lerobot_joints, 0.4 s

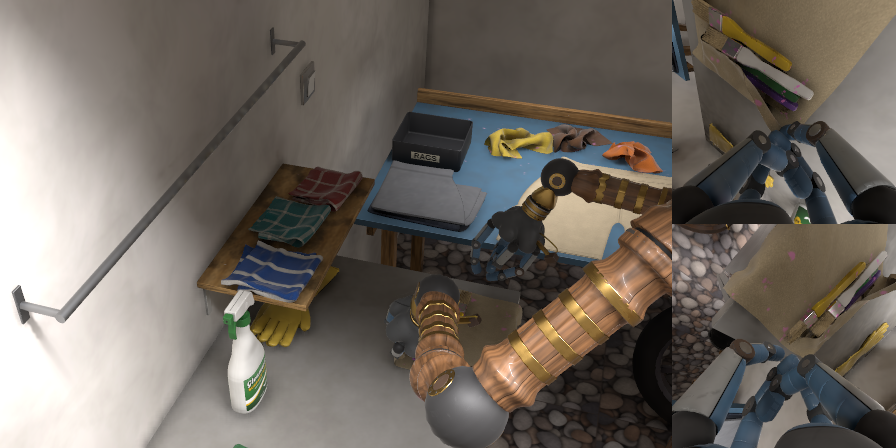R joints -18 -30 29 120 32 -68 -12, 440 -313 975, 44 24 -87, 89 -1 45, 13, tips 0 -12 175, -25 0 113, 0 20 179, 15 0 152. L joints 43 54 -121 102 31 -47 63, 559 -35 969, 28 -40 -87, -87 27 -40, 0, tips 0 5 175, -25 0 113, -1 -12 179, 15 0 152. Torso joints 666. Base. Camera 279 1205 2206, 27 -76 -59, -95 -32 -1
{"right_j1.pos": -18.2, "right_j2.pos": -30.2, "right_j3.pos": 29.2, "right_j4.pos": 120.0, "right_j5.pos": 32.2, "right_j6.pos": -68.4, "right_j7.pos": -12.3, "right_grip.pos": 7, "right_thumb_x.pos": 0.0, "right_thumb_y.pos": -12.4, "right_thumb_z.pos": 174.8, "right_index_x.pos": -25.3, "right_index_y.pos": 0.0, "right_index_z.pos": 113.4, "right_middle_x.pos": -0.1, "right_middle_y.pos": 20.0, "right_middle_z.pos": 179.0, "right_ring_x.pos": 14.5, "right_ring_y.pos": -0.1, "right_ring_z.pos": 151.7, "left_j1.pos": 42.5, "left_j2.pos": 53.7, "left_j3.pos": -121.3, "left_j4.pos": 102.2, "left_j5.pos": 31.5, "left_j6.pos": -46.8, "left_j7.pos": 63.5, "left_grip.pos": 0, "left_thumb_x.pos": 0.0, "left_thumb_y.pos": 4.6, "left_thumb_z.pos": 174.9, "left_index_x.pos": -25.3, "left_index_y.pos": 0.0, "left_index_z.pos": 113.1, "left_middle_x.pos": -0.6, "left_middle_y.pos": -11.9, "left_middle_z.pos": 178.6, "left_ring_x.pos": 14.8, "left_ring_y.pos": -0.1, "left_ring_z.pos": 151.7, "t1.pos": 665.7, "forward.pos": 0.0, "left.pos": 0.0, "turn_left.pos": 0.0}

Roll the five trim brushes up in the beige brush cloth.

{"right_j1.pos": -18.2, "right_j2.pos": -30.3, "right_j3.pos": 29.2, "right_j4.pos": 120.1, "right_j5.pos": 32.2, "right_j6.pos": -68.4, "right_j7.pos": -12.2, "right_grip.pos": 7, "right_thumb_x.pos": 0.0, "right_thumb_y.pos": -12.5, "right_thumb_z.pos": 174.9, "right_index_x.pos": -26.0, "right_index_y.pos": 0.0, "right_index_z.pos": 113.6, "right_middle_x.pos": -0.1, "right_middle_y.pos": 20.1, "right_middle_z.pos": 179.0, "right_ring_x.pos": 16.8, "right_ring_y.pos": -0.1, "right_ring_z.pos": 149.8, "left_j1.pos": 44.1, "left_j2.pos": 54.3, "left_j3.pos": -120.7, "left_j4.pos": 100.2, "left_j5.pos": 36.5, "left_j6.pos": -40.7, "left_j7.pos": 63.3, "left_grip.pos": 0, "left_thumb_x.pos": 0.0, "left_thumb_y.pos": 3.0, "left_thumb_z.pos": 173.3, "left_index_x.pos": -26.3, "left_index_y.pos": 0.0, "left_index_z.pos": 113.4, "left_middle_x.pos": 0.4, "left_middle_y.pos": -3.3, "left_middle_z.pos": 173.7, "left_ring_x.pos": 17.5, "left_ring_y.pos": -0.1, "left_ring_z.pos": 149.8, "t1.pos": 665.3, "forward.pos": 0.0, "left.pos": 0.0, "turn_left.pos": 0.0}
